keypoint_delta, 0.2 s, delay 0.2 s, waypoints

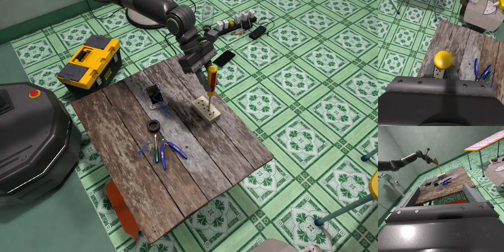R -389 521 40, 75 7 66, 60 34 -72, 110. L 69 567 510, 45 80 -40, -66 -1 -75, 27. Camera 1080, 0 85 53, 100 0 0

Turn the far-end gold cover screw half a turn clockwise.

R500500500 L513504511491501503461501456
